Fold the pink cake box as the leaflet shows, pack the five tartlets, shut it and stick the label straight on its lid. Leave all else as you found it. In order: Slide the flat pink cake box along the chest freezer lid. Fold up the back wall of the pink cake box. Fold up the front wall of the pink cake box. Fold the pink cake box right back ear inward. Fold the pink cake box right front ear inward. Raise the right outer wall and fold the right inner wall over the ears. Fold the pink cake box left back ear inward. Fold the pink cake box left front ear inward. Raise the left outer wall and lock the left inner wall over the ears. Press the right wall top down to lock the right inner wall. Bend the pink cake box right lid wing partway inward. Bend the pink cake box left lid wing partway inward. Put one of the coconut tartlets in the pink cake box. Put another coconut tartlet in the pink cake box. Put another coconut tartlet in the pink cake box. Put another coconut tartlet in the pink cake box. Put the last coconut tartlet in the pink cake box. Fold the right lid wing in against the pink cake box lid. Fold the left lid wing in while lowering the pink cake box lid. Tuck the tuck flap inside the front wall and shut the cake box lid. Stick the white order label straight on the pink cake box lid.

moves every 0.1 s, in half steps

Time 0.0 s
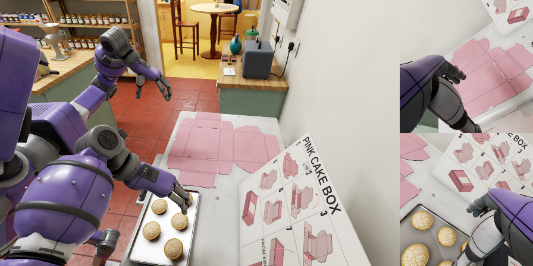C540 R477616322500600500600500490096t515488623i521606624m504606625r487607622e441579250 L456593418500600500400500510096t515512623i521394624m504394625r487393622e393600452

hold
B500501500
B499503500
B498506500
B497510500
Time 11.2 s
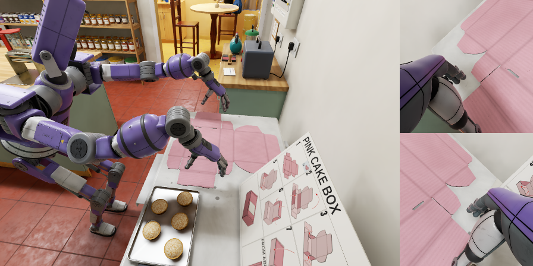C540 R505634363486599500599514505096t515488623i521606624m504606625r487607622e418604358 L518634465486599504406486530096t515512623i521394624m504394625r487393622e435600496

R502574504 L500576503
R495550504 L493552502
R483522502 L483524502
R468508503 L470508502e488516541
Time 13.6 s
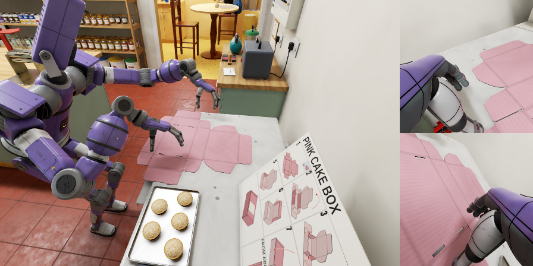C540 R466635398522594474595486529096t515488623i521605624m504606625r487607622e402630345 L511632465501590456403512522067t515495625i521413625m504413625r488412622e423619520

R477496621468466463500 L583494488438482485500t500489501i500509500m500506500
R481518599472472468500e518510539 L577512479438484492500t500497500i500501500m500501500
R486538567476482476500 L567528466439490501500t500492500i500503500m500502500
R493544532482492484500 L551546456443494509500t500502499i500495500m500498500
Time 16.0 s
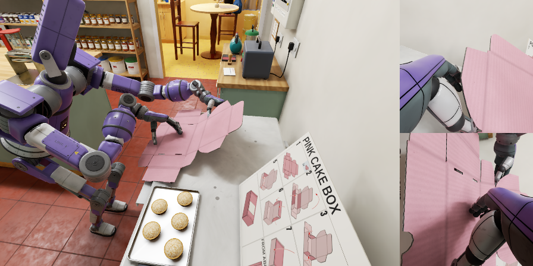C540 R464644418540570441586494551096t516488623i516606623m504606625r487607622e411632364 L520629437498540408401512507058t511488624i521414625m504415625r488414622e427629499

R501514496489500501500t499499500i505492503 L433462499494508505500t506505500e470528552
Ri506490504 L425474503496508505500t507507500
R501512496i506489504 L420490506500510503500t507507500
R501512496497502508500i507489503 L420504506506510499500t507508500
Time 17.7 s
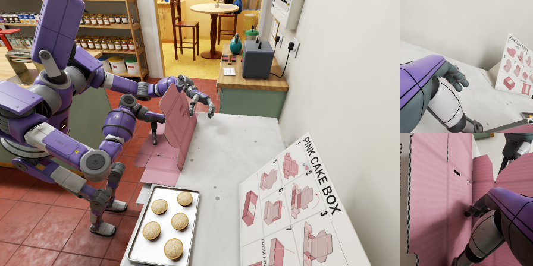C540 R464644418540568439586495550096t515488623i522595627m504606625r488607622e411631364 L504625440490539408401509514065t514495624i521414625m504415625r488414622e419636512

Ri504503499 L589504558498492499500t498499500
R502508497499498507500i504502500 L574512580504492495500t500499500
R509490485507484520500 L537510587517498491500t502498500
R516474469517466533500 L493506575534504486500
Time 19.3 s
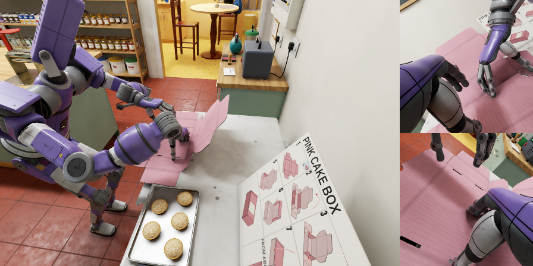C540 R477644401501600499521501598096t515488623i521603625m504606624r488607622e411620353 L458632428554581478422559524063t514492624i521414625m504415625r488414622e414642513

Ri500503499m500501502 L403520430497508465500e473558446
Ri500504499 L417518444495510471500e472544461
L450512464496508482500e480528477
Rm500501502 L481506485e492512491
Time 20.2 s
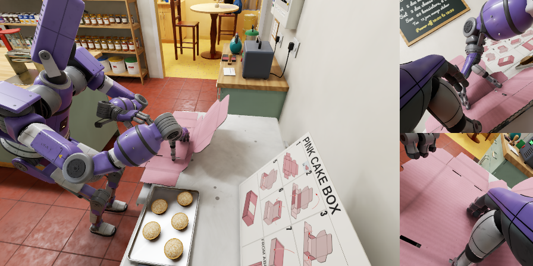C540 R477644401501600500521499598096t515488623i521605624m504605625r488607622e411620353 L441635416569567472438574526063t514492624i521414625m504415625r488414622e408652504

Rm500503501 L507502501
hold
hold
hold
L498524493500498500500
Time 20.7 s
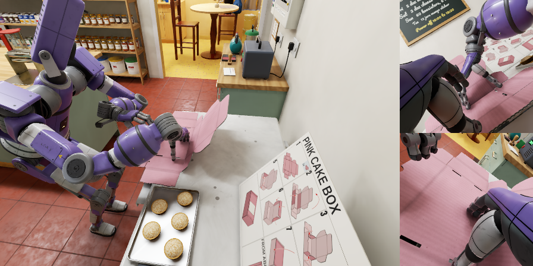C540 R477644401501600500521499598096t515488623i521605624m504606626r488607622e411620352 L442635416569567472438574526063t514492624i521414625m504415625r488414622e408652504

Rm500504501 L494548485500496500500
L498558483500496500500e478518496
L509550485e488510499
L528532486e501500498
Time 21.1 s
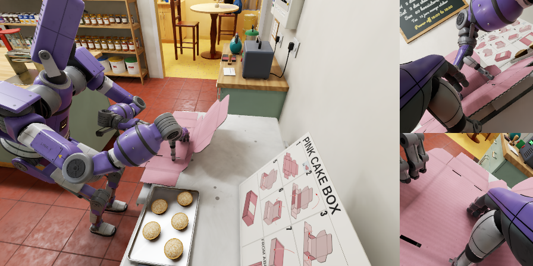C540 R477644401501600500521499598096t515488623i521605624m504606626r488607622e411620352 L441645413570567473438574524063t514492624i521414625m504415625r488414622e404656503

Rm500504500 L540508491e512492497
L531474496e522484492
L513448500500500500500e525484484
L507432501496500495500t501500501e525482481
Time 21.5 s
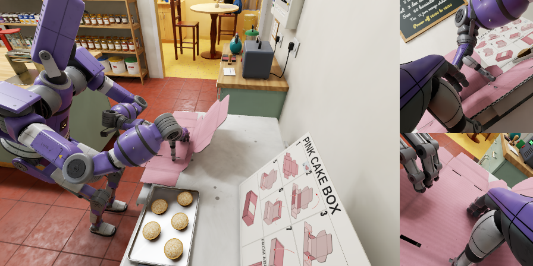C540 R477644401501600500521499598096t515488623i521605624m504606625r488607622e411620352 L447641411570567473438574525065t515494624i521414625m504415625r488414622e408653501

L514428498494500488500t501498501e525480484
L530436498492500481500e524478496
L549448495491500475500t501494501e519480505
Rm501504501 L566474493491498475500t500492501e513484513
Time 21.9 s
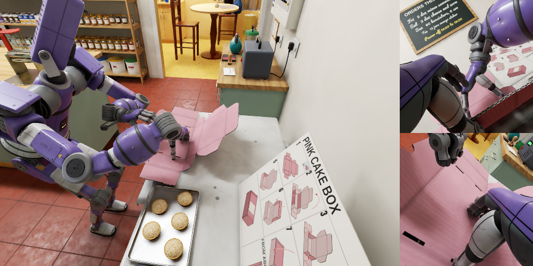C540 R477643401502600501521499598096t514487623i521606624m503606625r488607622e411620352 L450628411576558470446581521069t515499624i521414625m504415625r488414622e412649500

R499534502490500507500 L570492494492498478500t499489501
Rt502501501 L554500496495500486500t498484501
Rt504502501i502498501 L529502502498500496500t498480500
Rm502502500 L497504518505498514500t497479500
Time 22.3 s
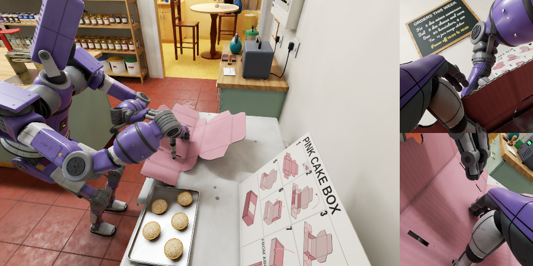C540 R478642401502600500522500598096t512486622i518609622m503609625r488607622e412619353 L460626410581549468455587518073t518502624i521414625m504415625r488414622e413648502

Rt505503502i504495502m502500501 L476506534511498531500t496478500
Rt505504502 L478512554519498545500t496480499e513476523
Ri503493503m502498501 L493520568522498553500t496483499e517464533
Rt504504502i503492503 L512524570523496558500e521460531
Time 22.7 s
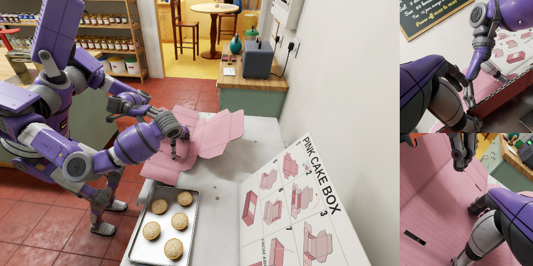C540 R478642401501600500522499598096t514486622i521609623m504610625r488607622e411619353 L455629417568569475435572524059t517489624i521414625m504415625r488414622e415644506

Ri502490503m501497501 L525526562522496560500t495491499e523460523
Rm501496502 L533524556522498560500t495495500e526460515
Rt503505502i501491503m501495502 L536524548520498556500t495498500e525464507
Ri501491503 L540528531518498552500t496500500e525470491
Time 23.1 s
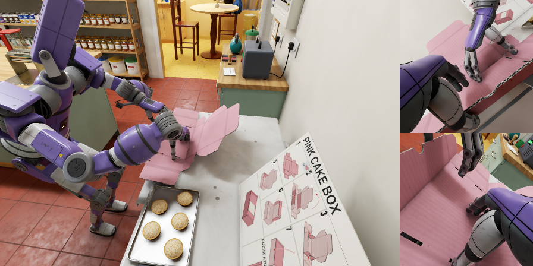C540 R478644401501600500522499598096t516487623i522605624m504610624r488607622e411620353 L458636430534593488412536531054t515484624i521414625m504415625r488414622e419637509

Ri500492502m501494502 L542534515517498546500t497501500
Rm502492502 L539536505513500538500t497502500
Rt499501500m503491502 L530536503509500527500t498502500
Rt499500499i500497500m504490502 L516538502505500516500t499501500
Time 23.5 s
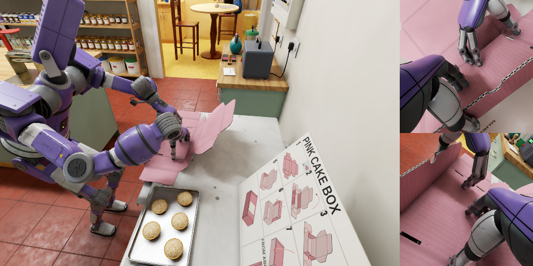C540 R478644402501600500522500598096t518491624i522599626m502611624r488607622e411620353 L464642433505600498406506532059t513489624i521414625m504415625r488414622e423634505

Rt498499499i499498500m504490502 L504536501
Rt498498500i499497501m504490503 L499530502t501500500
Rt498497500i499495502m503490503
Ri500495501m503490503 Lm500500501
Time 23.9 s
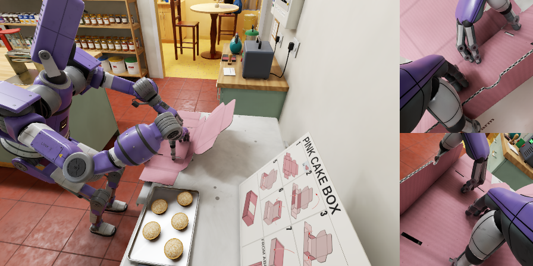C540 R477644402501600500522500598096t515489623i521598626m505608625r488607622e411620353 L465645433503600499405504532063t513492624i521413625m504414624r488414622e422635505

Ri500497500 Lt502499501m500500501
R499516494t500503501m500492501r500497500 L502526501504500508500i500501500
R497490488t500509502i500499499m499491501r500492500
R496460476491504505500t500514501i500498498m499488500r500488500 Lt502498501m500500502
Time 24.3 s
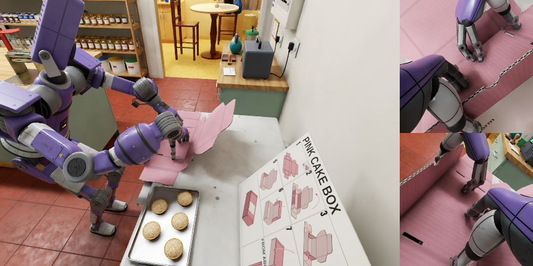C540 R477644401500600499521500598095t515490624i521594627m505605625r488605622e411620353 L465645433503600499405504532064t514493624i521413625m504414624r488414622e422635505

R493440454495524509500t500512500m499489499r500488500 Li501501501
R487442432499544517500t500509499i500500497m499489499r500488500 Lt502497500
R484456419501554521500t500504500i500495499m500495500r500495500 Lt501499500i500502501r500502500
R483466414503560522500t500504500i500496500m500496500r500495500 Lt500495500i500505500m500502501r500506500
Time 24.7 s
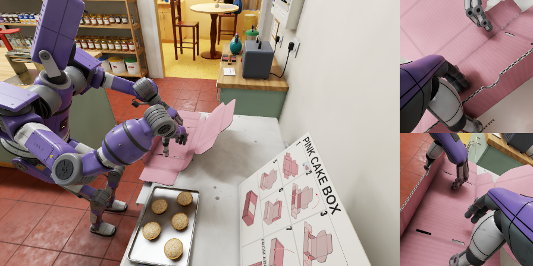C540 R474632388489599499546506589069t515505624i521590625m504588625r488589622e408615345 L465644433504600499405504532063t515493625i521414626m504415625r488414622e422635505

R483470414503560522500t500502500i500499500m500499500 Lt500490500i500508500m500503500r500506500
R483472414503560522500t500509500i500498500m500498500r500498500e462482451
R492484418504562521500t500501500i500499500e467482457 Lt501495500i500505500m500502500
R505500425506562522500t500506500i500496500m500498500 Lt501499500i500504500m500501500
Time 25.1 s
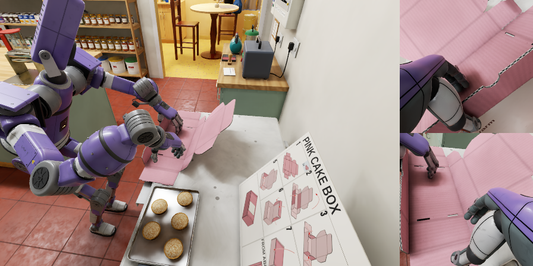C540 R470626371476596510578513561061t515511624i521587626m504586625r488587622e401611335 L465645433504600498405504532058t515488625i521415626m504416625r488420622e422635505

R529532439508562522500t500497500i500499500m500499500 Lt501501500i500503500
R550558455511558519500 Lt500502500i500502500m500500501
R558572467511552516500 Lt500503500
R555566482509544515500 Li500501500
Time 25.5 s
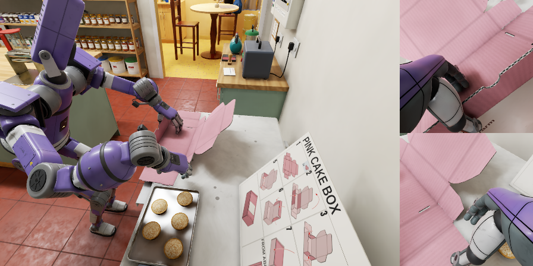C540 R477635361470591530594523524062t515508624i521586626m504586625r488587622e401613335 L465645433504600498405504532061t515492624i521415625m504416625r488420622e422635505

R539542518505526509500 Lt500502500m500499501
R524514554502510501500
R501492567501504496500
R484482563502506494500
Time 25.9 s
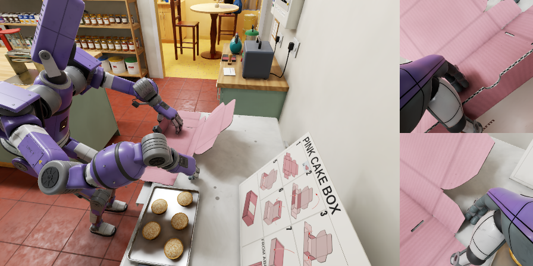C540 R482639369472589536596525513063t515508624i521586626m504586625r488587622e404616339 L465645433504600498405504532065t514495624i521415625m504415624r488420622e422635505

R463476547506512489500 Lt501500500i500501500
R452472546506518482500e446526456
R457476555503522477500i501500500
R477484568498524473500
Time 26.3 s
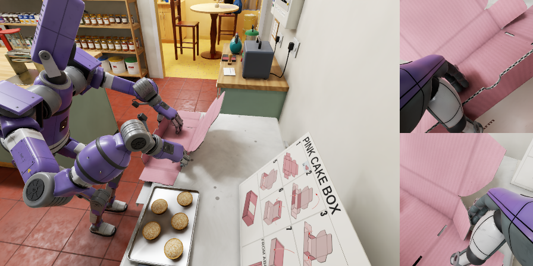C540 R475634378485590540599515503063t515508624i520586625m504586625r488587622e395621332 L465645433504600499405504532066t515496624i521415625m504415624r488420622e422635505

R499496573486528466500
R513508568471530460500
R525518562461534462500i501500500
R531520552465532470500
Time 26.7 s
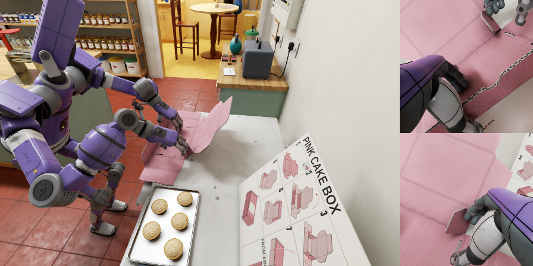C540 R476634392519596522597485479063t515508624i521586625m504586625r488587622e397625336 L465645433504600499405504532066t515496624i521414625m504415624r488420622e422635505

R511498516492508494500i501500500
R481470473519482515500i501500500 Lt500498501
R463432459522476514500
R458414473509482502500 Lm500500501
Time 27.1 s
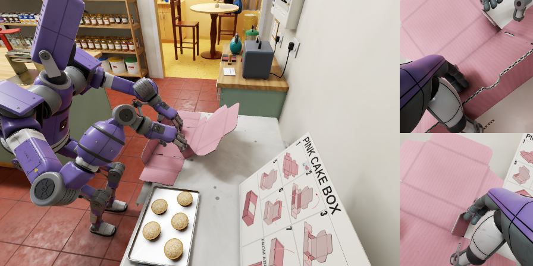C540 R474628391518595526597486482063t515508624i522585625m504586625r488587622e396623334 L465645433504600499405504532066t515496624i521414625m504415624r488420622e422635505

R452430483496478479500i499500500 Lt501493500i500504501m500501501
R442458483486470459500 Lt501488500i500507501m500502501
R436484481484464449500e390504430 Lt501483499i500510500m500504500
R433498486482464448500e370496430 Lt500490500i500507500m500503500
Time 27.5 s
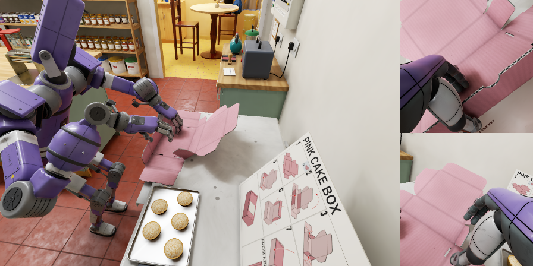C540 R462617388536590524592462503063t515508624i521586625m504586625r488587622e382621323 L465645433504600498405504532058t515488624i521415625m504416625r488420622e422635505

R425526495489470459500 Lt500494500i500508500m500504500r500503500
R422554506495478471500 Lt500497500i500507500
R453576509498486486500 Lt500499500i500506500m500503501
R494580505 Lt501500500i500505500m500502501
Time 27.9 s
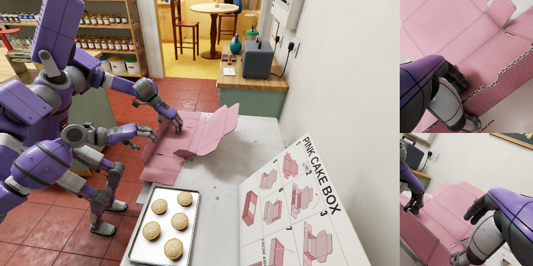C540 R449626388552581526579442521063t515508624i521586625m504586625r488587622e357619314 L465645433504600498405504532058t515489624i521415625m504417625r488422622e422635505

R536554495 Lt500501500
R563520490 Li500504500
R575500505 Lt500501500m500501501
R573498523500502503500t499500500
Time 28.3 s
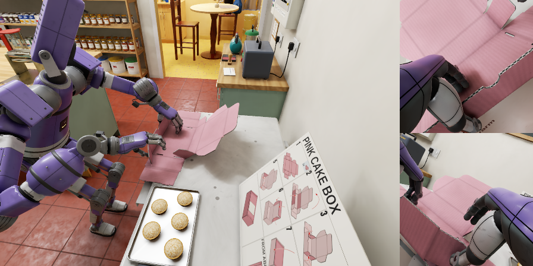C540 R459632388552581527579443521064t516507624i521585625m504586625r488587622e363626318 L465645433504600498405504532059t515491624i521415625m504417625r488423622e422635505

R561500545495502514500t499501500
R546506561485504529500t499502500 Li500503500
R527512566479504544500
R513516565476504554500e625466571
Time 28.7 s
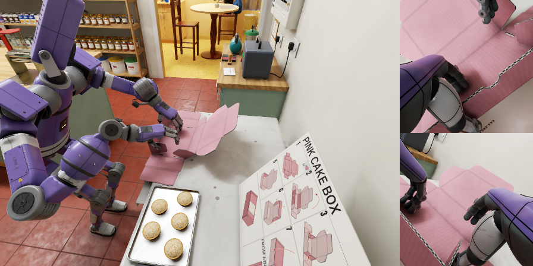C540 R468633397540589520587456523064t514506624i521585625m504586625r488587622e386629330 L465645433504600499405504532060t515492624i521415625m504417625r488423622e422635505

R496520555474502560500t501502500
R487520543474502556500t502502500
R489512524483500535500
R497504508493500512500
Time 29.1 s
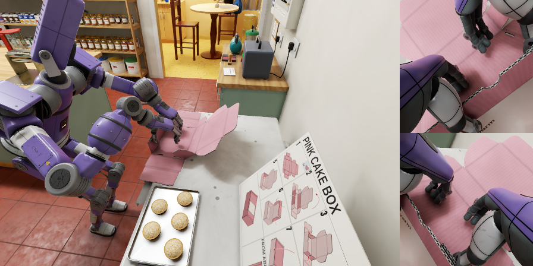C540 R465637407500600502596499526061t514509624i521585625m504586625r488587622e404622342 L465645433504600498405504532061t515492624i521415625m504417624r488423622e422635505

Lt500499500
R502500497502500497500t502498500
R508486483511500476500
R514470465520500455500t502497500
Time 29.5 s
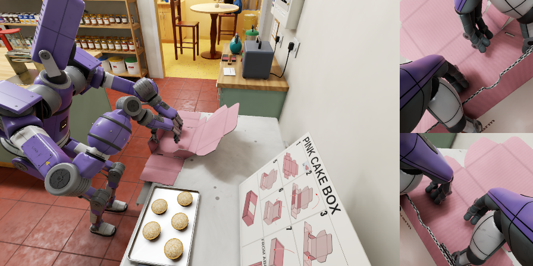C540 R465637407502600503596497527061t515510624i521585625m504586625r488587622e402623340 L465645433504600498405504532062t515493624i521415625m504417624r488423622e422635505

R509454452526500444500
R502444448524498446500t500498500
R493432454520496455500
R489430469513496470500t499500500
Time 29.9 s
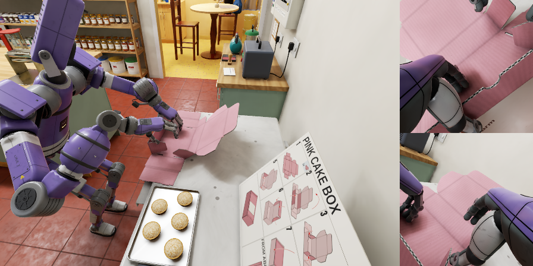C540 R467624397541589521586455523063t516507624i521585625m504586625r488587622e385626328 L465645433504600499405504532062t515493624i521415625m504417624r488423622e422635505

R493452482509498485500
R499482494504500495500
hold
R504502501
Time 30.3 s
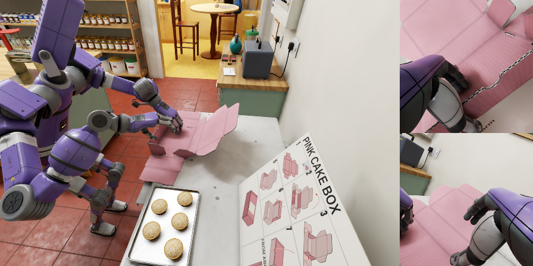C540 R466617395547585524582448522063t515507624i521585625m504586625r488587622e382625325 L465645433504600499405504532062t515493624i521415625m504417624r488423622e422635505

hold
hold
R488500473497516488500t500496500i500505500m500505500r500505500
R471502442495532474500t500490500i500511500m500511500r500510500e436508471
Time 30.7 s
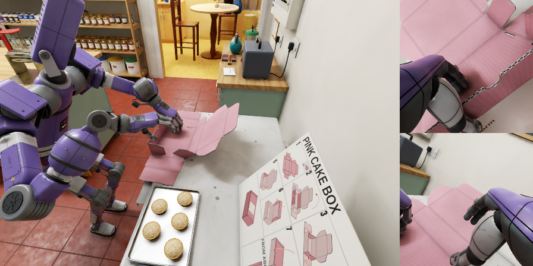C540 R465617393551583522582445519065t515507624i521587625m504586625r488588622e380625324 L465645433504600498405504532061t515493624i521415625m504417624r488423622e422635505

R450510421495540464500t500485500i500515500m500515500r500512500
R444520419496536459500t500484499i500515499m500516500r500512500
R463516446496522472500r500508500
R487508480r500507500
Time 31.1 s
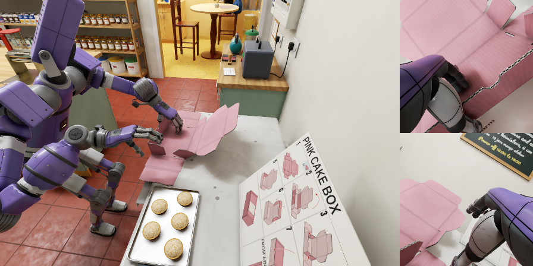C540 R456619378573568505568427503096t515489623i521605625m504605625r488602622e360628318 L465645433504600499405504532062t515493624i521415625m504417624r488423622e422635505

R502504497498504499500
hold
R503502500500500500500
hold
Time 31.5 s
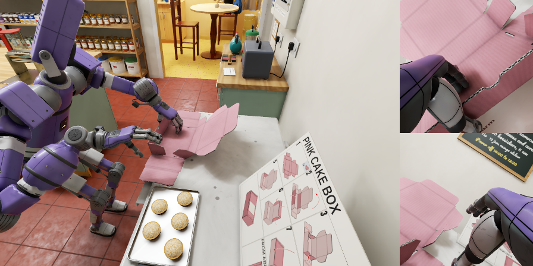C540 R456619378574567504567426503096t515488623i521604625m504606625r488607622e359628318 L465645433504600499405504532062t515493624i521415625m504417624r488423622e422635505

hold
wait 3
R506502499
hold
hold
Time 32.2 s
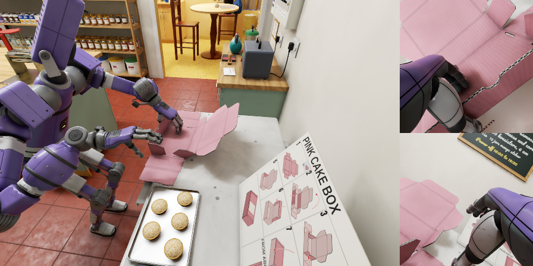C540 R456619377574567504567426503096t515488623i521604625m504606625r488607622e359628318 L465645433504600499405504532062t515493624i521415625m504417624r488423622e422635505

hold
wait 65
R488514483501488493500
R473524466501474488500e399406455
R462542473501472486500e404408464
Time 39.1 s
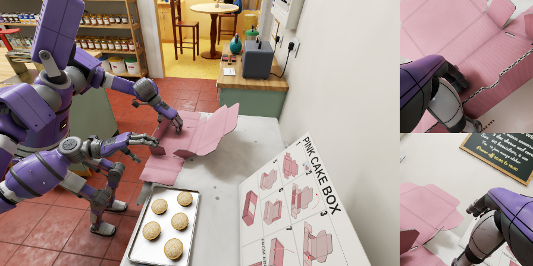C540 R453622373577563512562422510096t515488623i521604625m504606625r488607622e349620313 L465645433504600499405504532062t515493624i521415625m504417624r488423622e422635505

R464558495501484483500e429498501
R473572502503500482500
R487574497504514485500
R505554496502518491500
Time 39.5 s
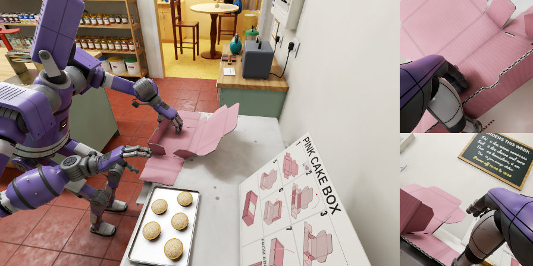C540 R448636373584553512553415507096t515488623i521604625m504606625r488607622e336630318 L465645433504600499405504532062t515493624i521415625m504417624r488423622e422635505

R524526496500516497500
R536508493500514500500
R541502489499512502500
R535482491504506505500
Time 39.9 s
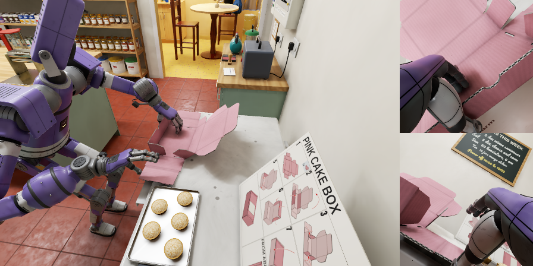C540 R455637371584553504553415503096t516486622i521604625m504606625r488607622e341639323 L465645433504600499405504532062t515493624i521415625m504417624r488423622e422635505

R522446497510498510500
R517422508518488516500
R523418520530478523500t499503501
R526434528543474526500t499504501
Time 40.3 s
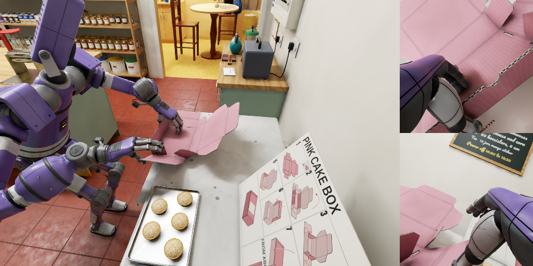C540 R458624373577561518562422497096t516484622i521604625m504606625r488607622e350626316 L465645433504600499405504532062t515493624i520414625m504416624r488423622e422635505

R528454529552472528500t499505502
R537474521553474526500t499506502
R553488510552478525500
R566500500546486525500t501504501
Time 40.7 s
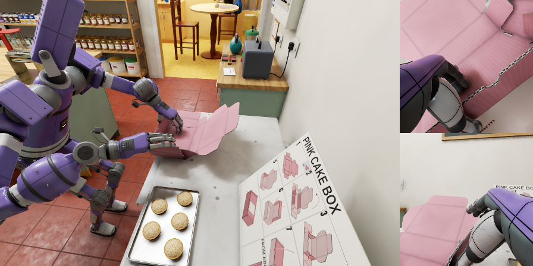C540 R467617379557560557579441482096t513488623i521604625m504606625r488607622e358620315 L465645433504600499405504532062t515493624i520414625m504416624r488423622e422635505

R573510491539494528500
R564520486539504535500t502503501e553490510
R545530487540510543500t503502501e538496509
R530536488541514552500t503501500
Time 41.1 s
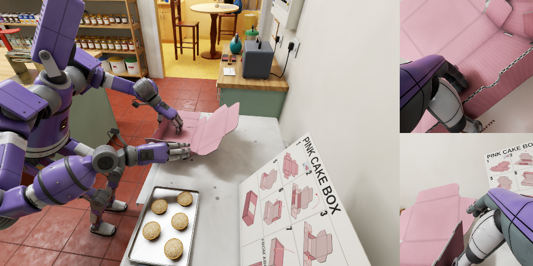C540 R478622377543555572590473467096t514489623i521604625m504606625r488607622e369618317 L465645433504600499405504532062t515493624i520414625m504416624r488423622e422635505

R524538488540516553500t503501500
R523538487538516552500
R524538486540516553500t502500500
R525538491536510551500
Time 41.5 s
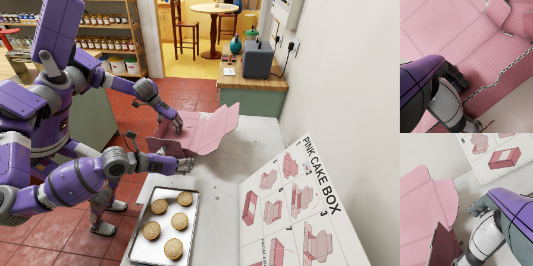C540 R481628375533548582589514456096t515490623i521604625m504606625r488607622e375620319 L465645433504600499405504532062t515493624i520414625m504416624r488423622e422635505

R526536500534500544500
R526532515526480528500
R524520534518456506500t502501500
R516508545512446491500t502502500
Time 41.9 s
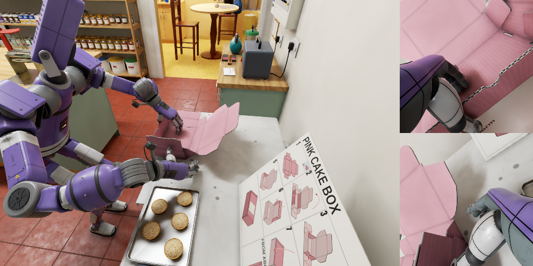C540 R485634379506534594590539480096t517489623i521604625m504606625r488607622e385623326 L465645433504600499405504532062t515493624i520415625m504417624r488423622e422635505

R505498546509450485500t501503500
R488490539504466485500
R470482525499486489500t500502501
R457478517498500496500
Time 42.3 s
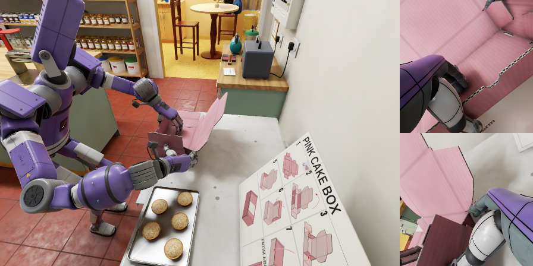C540 R481631386490532594595532499096t516493623i520606624m504606625r488607622e391626331 L465645433504600499405504532062t515493624i520415625m504417624r488423622e422635505

R448482518500504503500i502501500
R457488523497518513500
R478492528491538518500t500499499i502500500
R490496535477546513500
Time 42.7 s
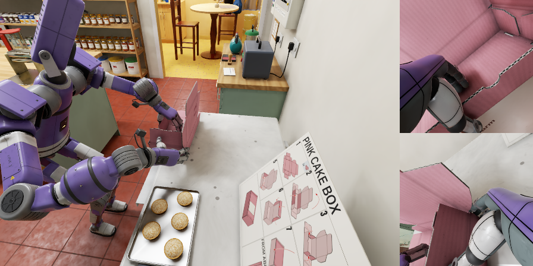C540 R474628390504537593590539480096t514493623i521607624m505610624r488607622e383623325 L465645433504600499405504532062t515493624i520415625m504417624r488423622e422635505

R495502536459542501500m499496501
R496508535447534490500t503500500i501499501
R498512532441524482500i501498501m499495501
R493508522446526481500t502501500i502496502m499495501e534492518
